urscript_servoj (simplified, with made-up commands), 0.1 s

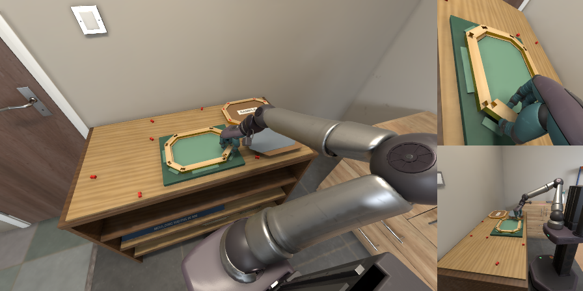R joints 110 37 86 115 -3 43 -65, 400 -156 75, 3 0 -100, 81 59 2, 9, tips 17 30 124, 15 63 125, 6 45 63, -10 43 55, -22 41 51. Torso joints 536. Base. Camera 10 113 602, 59 -34 -73, -49 -87 0
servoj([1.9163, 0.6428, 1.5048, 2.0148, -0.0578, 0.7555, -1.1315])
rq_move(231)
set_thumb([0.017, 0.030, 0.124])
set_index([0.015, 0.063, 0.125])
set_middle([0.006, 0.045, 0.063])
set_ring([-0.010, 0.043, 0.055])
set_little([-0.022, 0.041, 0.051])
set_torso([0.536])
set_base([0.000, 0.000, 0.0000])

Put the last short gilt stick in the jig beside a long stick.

servoj([1.9007, 0.6917, 1.4813, 2.0120, -0.0776, 0.7577, -1.1750])
rq_move(255)
set_thumb([0.018, 0.049, 0.117])
set_index([0.019, 0.041, 0.117])
set_middle([0.006, 0.044, 0.063])
